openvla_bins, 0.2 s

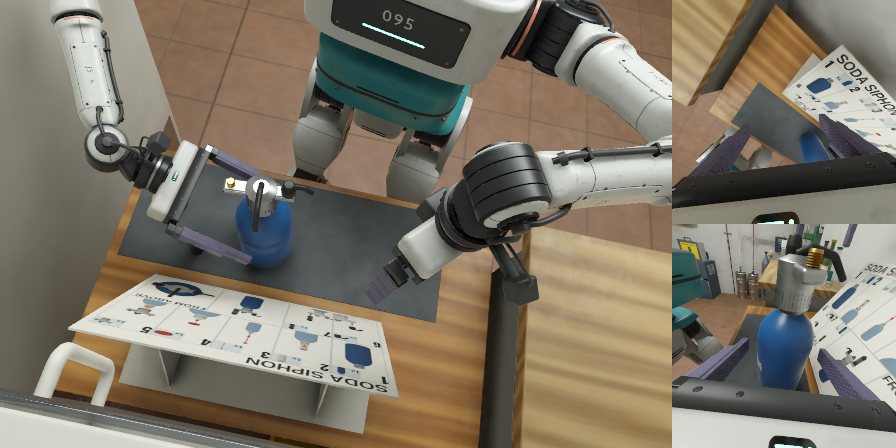R -133 -5 874, 85 42 32, -29 88 -39, 128. L 105 56 683, -16 35 93, -80 50 -32, 128. Base. Camera 931, 10 -38 -92

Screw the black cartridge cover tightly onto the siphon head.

104 118 117 125 119 129 255 120 123 131 148 89 74 254 128 128 128
